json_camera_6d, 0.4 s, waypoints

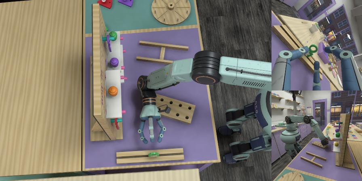R 72 211 1283, 7 96 -26, -90 -5 -43, 50, tips 0 -33 146, 29 17 147, -29 16 147. Base. Camera 1368, -6 -35 -94
{"arm": {"position": [0.072, 0.211, 1.283], "rotation": [0.427, -0.266, -0.864, -0.901, -0.048, -0.430], "gripper": 0.050, "thumb": [0.000, -0.033, 0.146], "index": [0.029, 0.017, 0.147], "middle": [-0.029, 0.016, 0.147]}, "base": [0.000, 0.000, 0.000]}

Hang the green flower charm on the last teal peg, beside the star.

{"arm": {"position": [0.077, 0.265, 1.276], "rotation": [0.441, -0.265, -0.858, -0.895, -0.054, -0.443], "gripper": 0.050, "thumb": [0.000, -0.033, 0.146], "index": [0.029, 0.017, 0.147], "middle": [-0.029, 0.016, 0.147]}, "base": [0.000, 0.000, 0.000]}
